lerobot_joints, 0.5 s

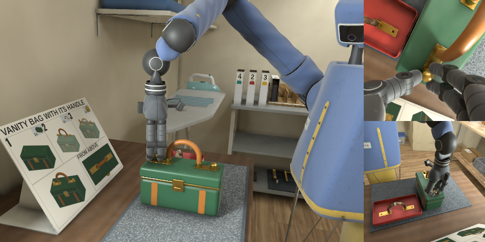R joints 132 -4 -116 95 -56 39 84, 663 232 161, 0 1 -100, -30 95 1, 7, tips 0 -15 175, 15 16 178, -15 14 177. Torso joints 488. Camera 497 1051 496, 10 -96 -27, -99 -12 5
{"j1.pos": 132.3, "j2.pos": -3.8, "j3.pos": -116.1, "j4.pos": 95.3, "j5.pos": -56.2, "j6.pos": 39.3, "j7.pos": 83.6, "grip.pos": 5, "thumb_x.pos": 0.0, "thumb_y.pos": -14.8, "thumb_z.pos": 175.2, "index_x.pos": 15.2, "index_y.pos": 16.2, "index_z.pos": 177.9, "middle_x.pos": -15.2, "middle_y.pos": 13.7, "middle_z.pos": 177.2, "t1.pos": 488.4}

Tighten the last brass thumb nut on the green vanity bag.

{"j1.pos": 127.2, "j2.pos": -2.0, "j3.pos": -109.1, "j4.pos": 94.4, "j5.pos": -66.1, "j6.pos": 35.3, "j7.pos": 131.4, "grip.pos": 0, "thumb_x.pos": 0.0, "thumb_y.pos": -6.5, "thumb_z.pos": 172.3, "index_x.pos": 15.2, "index_y.pos": 7.8, "index_z.pos": 175.0, "middle_x.pos": -15.2, "middle_y.pos": 7.4, "middle_z.pos": 175.1, "t1.pos": 488.4}
